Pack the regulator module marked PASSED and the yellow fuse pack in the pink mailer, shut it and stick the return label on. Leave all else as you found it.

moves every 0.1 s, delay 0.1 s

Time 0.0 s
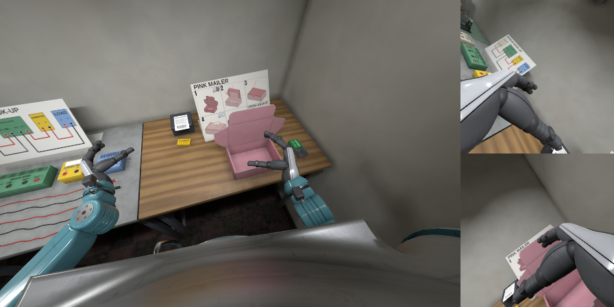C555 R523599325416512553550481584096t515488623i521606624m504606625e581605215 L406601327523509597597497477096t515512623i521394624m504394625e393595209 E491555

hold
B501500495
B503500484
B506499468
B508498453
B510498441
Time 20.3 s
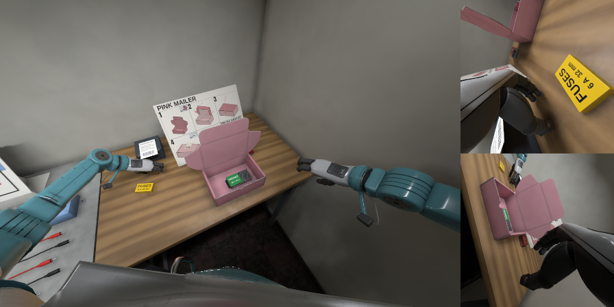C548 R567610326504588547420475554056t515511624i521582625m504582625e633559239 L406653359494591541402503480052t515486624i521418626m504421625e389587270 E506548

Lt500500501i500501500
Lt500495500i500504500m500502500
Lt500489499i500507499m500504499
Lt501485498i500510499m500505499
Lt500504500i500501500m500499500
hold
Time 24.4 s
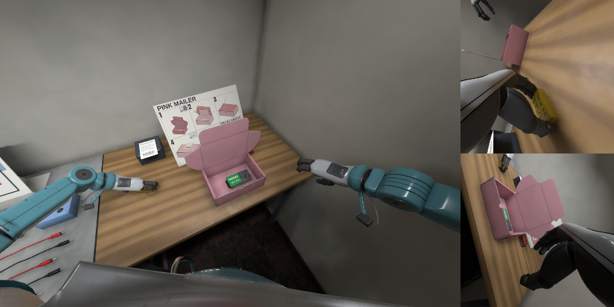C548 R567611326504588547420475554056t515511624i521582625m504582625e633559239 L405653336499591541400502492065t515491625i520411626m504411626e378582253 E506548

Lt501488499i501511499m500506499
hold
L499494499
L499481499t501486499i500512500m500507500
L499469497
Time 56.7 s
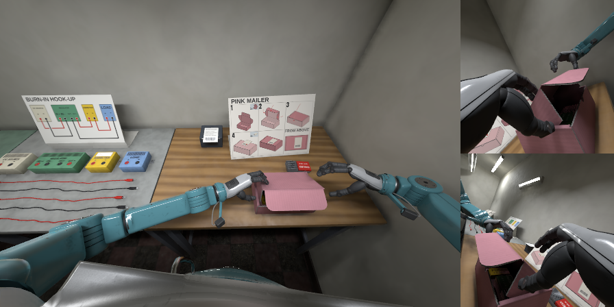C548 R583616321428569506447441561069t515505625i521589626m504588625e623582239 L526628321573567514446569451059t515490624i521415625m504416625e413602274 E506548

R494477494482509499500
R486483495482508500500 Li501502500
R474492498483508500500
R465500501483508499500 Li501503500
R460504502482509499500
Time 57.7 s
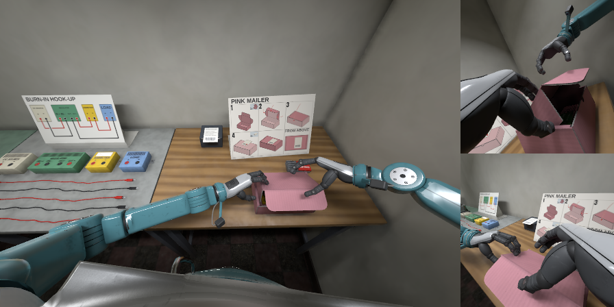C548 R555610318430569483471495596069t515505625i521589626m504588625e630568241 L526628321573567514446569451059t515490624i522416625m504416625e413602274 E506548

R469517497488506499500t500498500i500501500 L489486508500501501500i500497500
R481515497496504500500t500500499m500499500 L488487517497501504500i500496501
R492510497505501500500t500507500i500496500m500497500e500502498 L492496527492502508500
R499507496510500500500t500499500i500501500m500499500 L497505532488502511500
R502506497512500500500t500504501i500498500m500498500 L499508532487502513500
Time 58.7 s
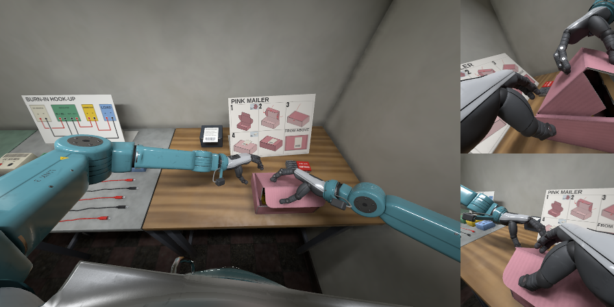C548 R541619316428570495479484596063t516509625i521587626m504587625e627573243 L522631340552585488428535440068t515495624i522412626m504412625e421566308 E506548

R500505500512499502500t499508499i500494499m500495499 L505512521488502514500
R500506501512499502500t499508499i500494499m500495499 L506515516489502514500e564478503
R500505501512499502500t499505500i500497500 L510519507489502513500e550500494
R500505501512498502500t498505500i500498500m500495500 L509518496491501510500e531510494
R500504501512498502500t498505500i500498500m500494500 L506512489495500506500e511506497
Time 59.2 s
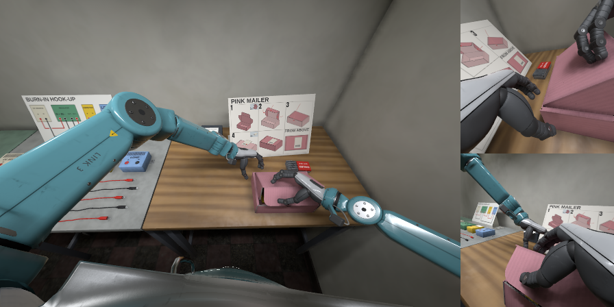C548 R541622317426567508478464590052t517514624i521579625m504583625e624581236 L525638348530589467421504439068t515495624i522412626m504412625e452550314 E506548

R500504502513498503500t498505499i500497500m500494500 L502506490
R501504502512498503500t498506499i500497500
R501504502512497503500i500497500m500495500 Li500502500
R501503502512497503500t498506500
R501503503511497503500i500497500m500495500
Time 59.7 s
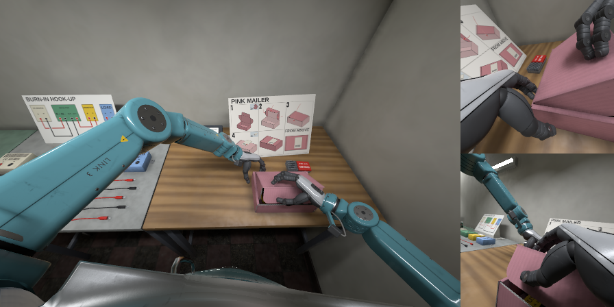C548 R541623318423561519476444580045t518517624i521576625m504578625e611597226 L527641345526590464421498439069t515495624i521410626m504412625e454551313 E506548

R501503503511497502500t498506499m500496499 Li500503499
R500502503508498502500
R500501502504499501500
Rt497507499i500495499m500496499 Li501504500
Li501504501
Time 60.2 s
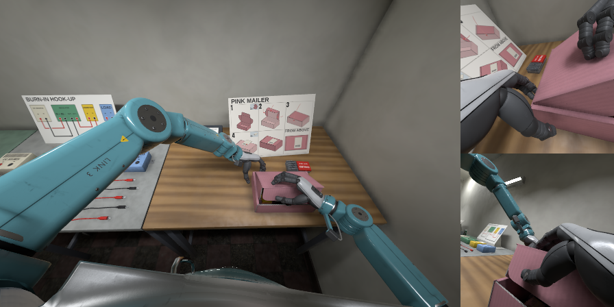C548 R541624318420554524475432569041t518519624i521575625m505575625e602604224 L527641345526590464421498439069t515495624i520410624m504412625e454551313 E506548

Rt497505500i500497500m500496500
hold
Rt498504500i500498500m500498500 Li501505501
R500503500501500501500t499502500i500499500m500499500
R501509499504500501500t500501500i500500499m500500499
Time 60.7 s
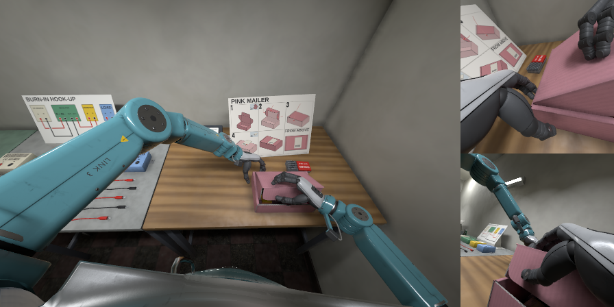C548 R541624319420554524475432569039t518520624i521574625m505574625e602604224 L527641345526590464421498439068t515495624i521411625m504412625e454551313 E506548

R501513497t500500499
R501513495499501500500t499500500
R500510494493502499500i500500501m500499500e508495495 Li501505500
R500508493490502498500t498500500i500501500m500501500
R501507492488502497500t499497499i500505500m500503500
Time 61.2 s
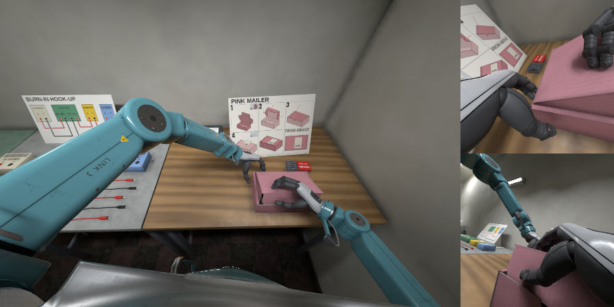C548 R542629316420554525476432569044t519517625i521575625m505577625e600605222 L527641345526590464421498439068t515495624i521411626m504412625e454551313 E506548

R500508491488503498500i500505500m499502500
R499507492487503498500t500496500i500505500m499501500 L500501497
R499508493486503498500t499497500m499500500 Li500503500
R499508494485503497500t498498501i500501500m499499500
R498508495485503497500m499498500 Li500502500
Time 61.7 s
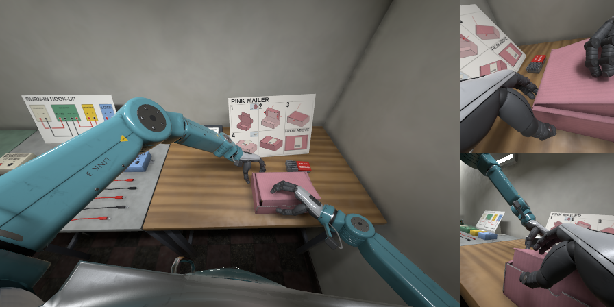C548 R542632312424562517477450583053t518514624i521581625m505583625e609598221 L527641344526589463421498439067t515495624i522414625m504412625e454551313 E506548

R498508495485503498500m499497500 Li500501500
R499509496487503498500t499500500m499496500
R500508497490502498500m499495500 Li500499500
hold
Rm499495499 Li500499500
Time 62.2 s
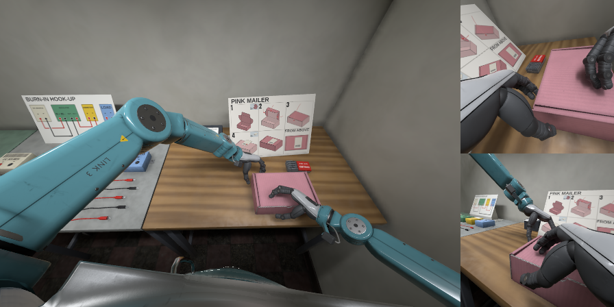C548 R541636310427568506481471594055t516512625i521581625m504584626e620587230 L527641344526589463421498439067t515495624i521414625m504412625e454551313 E506548

Rm499494499 Li500499500
Rm499493499 Li500499500
R501498499 L498497502i500499500
R500487499m498492499 L492488508i500499500e491494503
R501475500t500499500i500502501m499496500e519467520 L487478511e484486504
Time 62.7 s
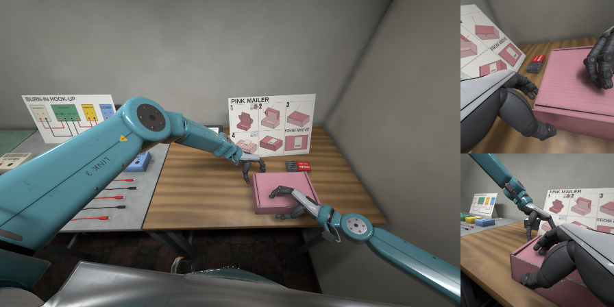C548 R541636309427568505480472594053t515512625i521581625m504579625e621586231 L526640344526589463421498439067t515495624i521413625m504412625e454551313 E506548

R502467502502497499500i500502500m500503500 L485470508e479478505
R502470503505494498500i500501500m501505501 L486470503502500501500t500495500i500505500m500504500e479474504
R502481504507491497500 L486477503506498502500t500489500i500511500m500510500e480477503
R505492505509490497500 L486485505509497502500t500487500i500512500m500512500
R506497506511489497500 L485488507511497502500t500488500i500512500m500512500
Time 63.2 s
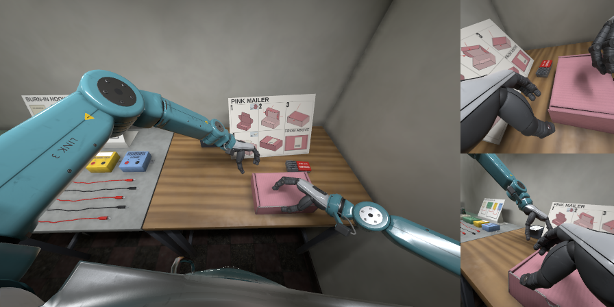C548 R543623311429571504471466589055t515512625i521582625m504582626e627575236 L518628348525592469422500438055t515488624i521419625m504418626e444540315 E506548

R508497508514487496500 L482495512516496504500t500490500i500511500m500512500
R509495510518485494500 L478503517522494506500t500491500i500505500m500505500
R511494512521485492500 L475507519526493508500t500498500i500505500m500505500
R511495512522486491500 L474508520527494508500t500497500e488504500
R512495512522488490500 L475508519527497509500t500500499i500501500m500501500e482515500
